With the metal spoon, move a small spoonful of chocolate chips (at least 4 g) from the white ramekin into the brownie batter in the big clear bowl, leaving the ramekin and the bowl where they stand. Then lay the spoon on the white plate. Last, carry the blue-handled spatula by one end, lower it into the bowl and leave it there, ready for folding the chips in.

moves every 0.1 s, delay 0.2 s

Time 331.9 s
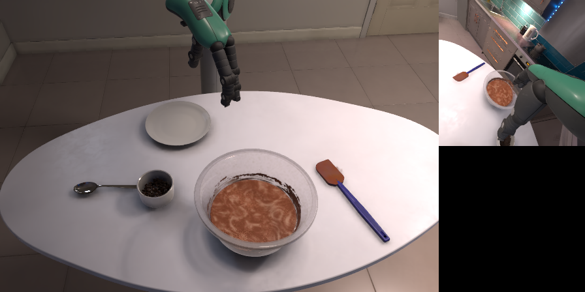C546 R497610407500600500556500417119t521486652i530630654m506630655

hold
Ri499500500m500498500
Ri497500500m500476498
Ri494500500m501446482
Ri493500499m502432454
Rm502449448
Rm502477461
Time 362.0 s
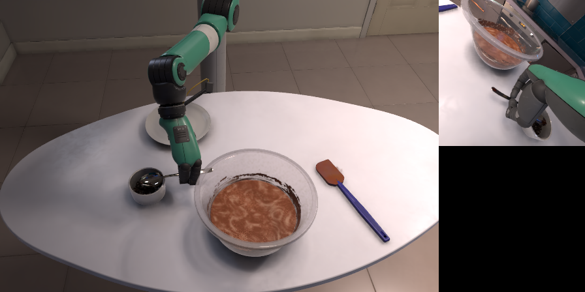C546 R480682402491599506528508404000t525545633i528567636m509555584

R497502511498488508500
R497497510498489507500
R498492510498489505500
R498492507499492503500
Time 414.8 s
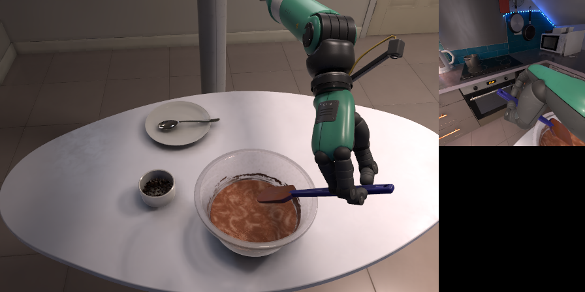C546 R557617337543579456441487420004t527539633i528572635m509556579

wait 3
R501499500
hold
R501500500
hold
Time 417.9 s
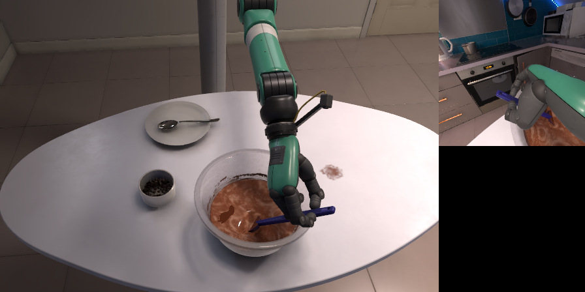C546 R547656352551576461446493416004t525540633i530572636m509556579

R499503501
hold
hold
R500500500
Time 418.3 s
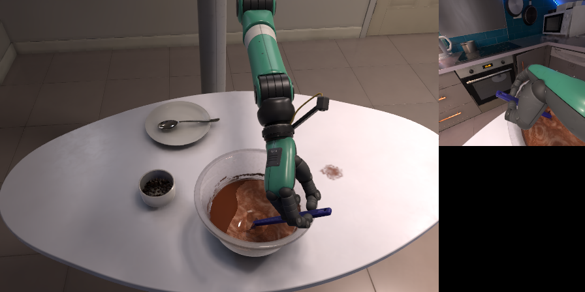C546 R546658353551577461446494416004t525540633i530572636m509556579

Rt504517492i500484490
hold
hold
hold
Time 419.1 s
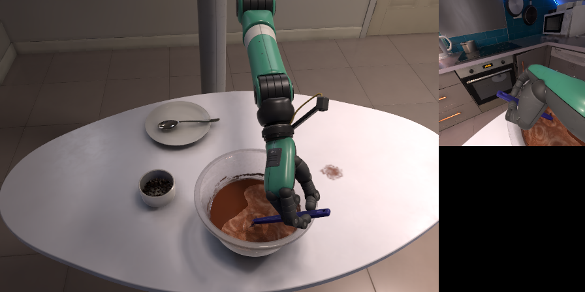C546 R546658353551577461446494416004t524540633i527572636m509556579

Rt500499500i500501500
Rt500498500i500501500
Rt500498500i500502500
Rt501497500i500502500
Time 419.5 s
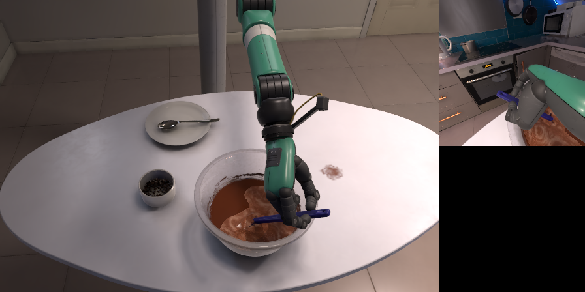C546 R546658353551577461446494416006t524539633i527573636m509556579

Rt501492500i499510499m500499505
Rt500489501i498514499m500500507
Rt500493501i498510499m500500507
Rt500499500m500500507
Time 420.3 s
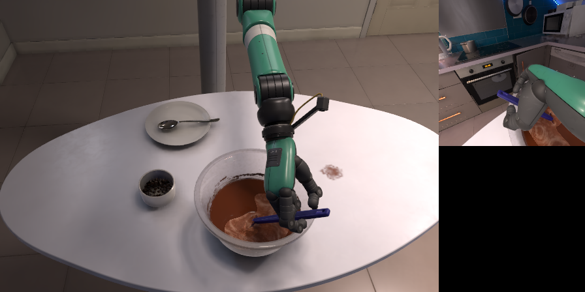C546 R546658353551577461446494416022t524529633i525587635m509555590

R496494503m500500501
R491487507
R488479511
R488473513
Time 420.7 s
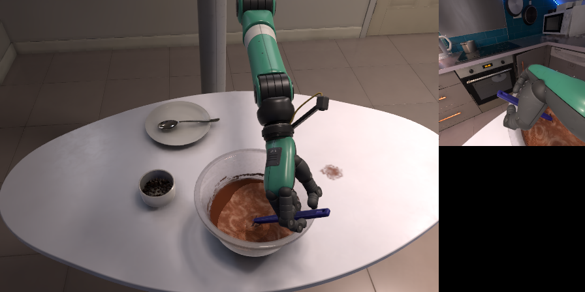C546 R545657353551577461446494416021t524529633i525587635m509555592

R490467514
R493463514
R495464513
R496468511
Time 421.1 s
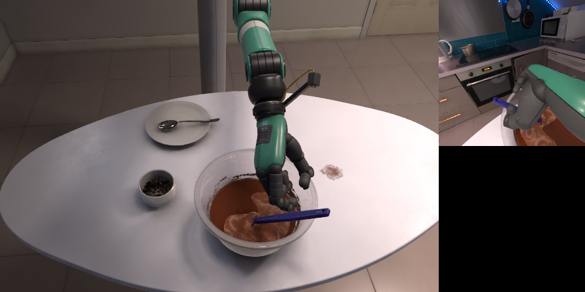C546 R540645359551577461445494416021t524530633i525587635m509555593

R497477508
R499486505
R500493503
R500497501
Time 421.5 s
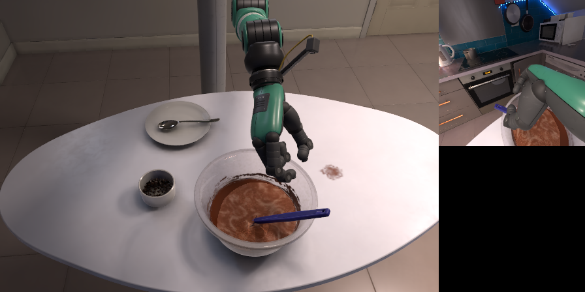C546 R538632364551577461445494417021t524530633i525587635m509555593

hold
hold
hold
hold
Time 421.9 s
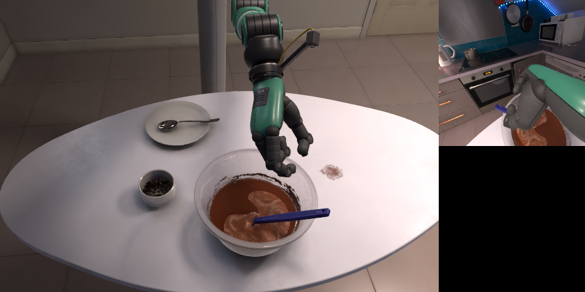C546 R538630364551577461446494416021t524530633i525587635m509555593

hold
hold
hold
hold
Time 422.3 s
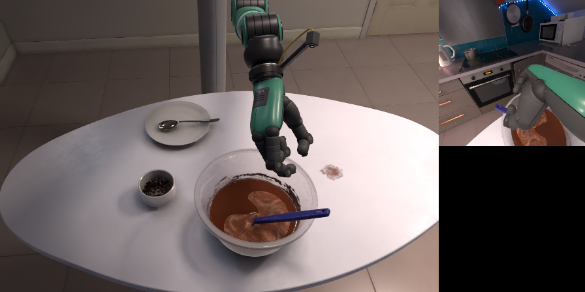C546 R538630364551577461446494416021t524530633i525587635m509555593

hold
hold
hold
hold
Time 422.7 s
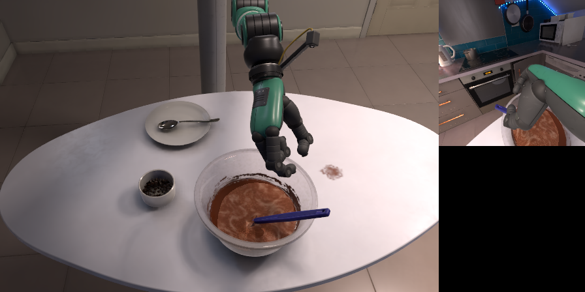C546 R538630364551577461446494416021t524530633i525587635m509555593

hold
hold
hold
hold
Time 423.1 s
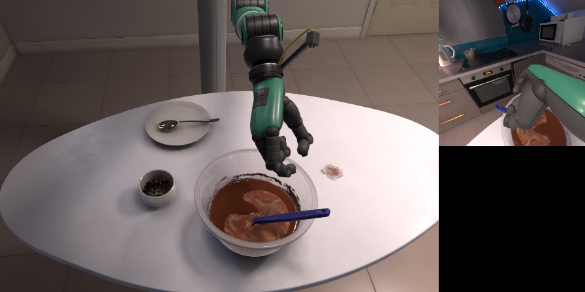C546 R538630364551577461446494416021t524530633i525587635m509555593

hold
hold
hold
R500500500
done
